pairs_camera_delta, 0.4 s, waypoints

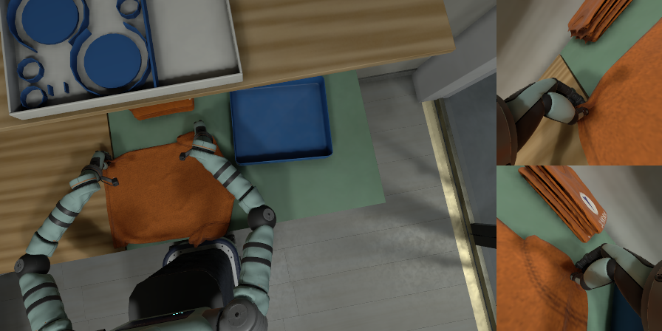R -175 -121 1254, 0 11 99, -17 -98 11, 0, tips 14 37 102, 17 49 105, 4 44 103. L -520 -14 1241, 0 11 99, 18 98 -11, 0, tips 14 -36 102, 18 -47 105, 5 -46 104. Base. Camera 1244, 0 -11 -99

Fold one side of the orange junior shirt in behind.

R: position x=+1 y=-4 z=-11 rotation rx=+1.2 ry=-0.5 rz=+0.1 thumb thumb_x=+4 thumb_y=+29 thumb_z=-18 index index_x=-1 index_y=-24 index_z=-12 middle middle_x=+0 middle_y=-8 middle_z=-4 | L: position x=-1 y=-3 z=-6 rotation rx=+1.2 ry=-0.5 rz=+0.1 thumb thumb_x=+4 thumb_y=-29 thumb_z=-17 index index_x=-2 index_y=+23 index_z=-12 middle middle_x=-1 middle_y=+11 middle_z=-5 | base forward=+0 left=+0 turn_left=+0.0
